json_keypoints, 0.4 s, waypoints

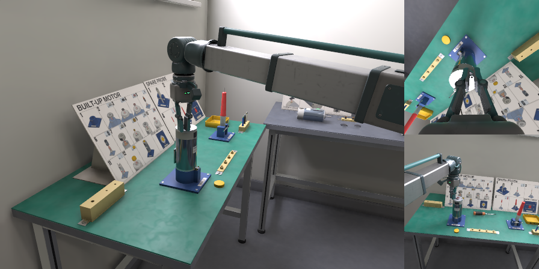R 799 -273 211, 0 0 -100, 68 74 0, 9. Base. Camera 452 498 500, 33 -88 -35, -93 -35 2
{"arm": {"points": [798.6, -273.2, 331.0, 788.9, -283.7, 211.0, 808.2, -262.7, 211.0]}, "base": [0.0, 0.0, 0.000]}

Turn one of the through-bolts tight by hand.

{"arm": {"points": [804.2, -271.1, 331.0, 791.4, -272.7, 211.0, 816.8, -269.4, 211.0]}, "base": [-0.7, 0.0, 0.000]}
